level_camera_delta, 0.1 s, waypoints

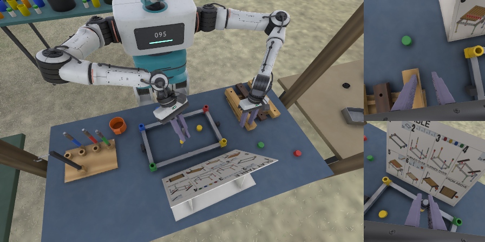R 28 645 302, 37 83 -42, -74 0 -67, 15. L 363 783 449, 7 98 -19, -95 0 -33, 40. Base. Camera 854, 2 86 50, 100 -3 0

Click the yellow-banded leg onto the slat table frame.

R530499506500490499485 L499500500500500500500 B501500500
